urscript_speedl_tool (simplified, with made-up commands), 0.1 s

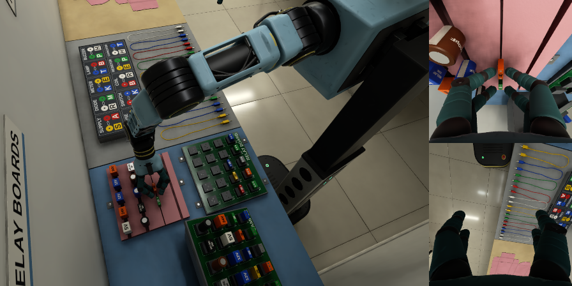R 112 502 894, 0 100 0, -83 0 -55, 112, tips 19 -66 131, 19 66 131, -19 66 131, -19 -66 131. L -110 840 327, 18 87 -47, 93 0 37, 14, tips 19 15 131, 19 -15 131, -19 -15 131, -19 15 131. Base. Camera 1684, 8 85 52, 100 -10 0

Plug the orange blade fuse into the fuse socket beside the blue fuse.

right: speedl(in_tool([0.000, 0.000, 0.000, 0.00, 0.00, 0.00]), a=5)
right: rq_move(0)
right: set_thumb([0.000, 0.000, 0.000])
right: set_index([0.000, 0.000, 0.000])
right: set_middle([0.000, 0.000, 0.000])
right: set_ring([0.000, 0.000, 0.000])
left: speedl(in_tool([-0.009, 0.001, -0.007, 0.00, 0.00, 0.00]), a=5)
left: rq_move(244)
left: set_thumb([0.000, 0.000, 0.000])
left: set_index([0.000, 0.000, 0.000])
left: set_middle([0.000, 0.000, 0.000])
left: set_ring([0.000, 0.000, 0.000])
set_base([0.000, 0.000, 0.00])
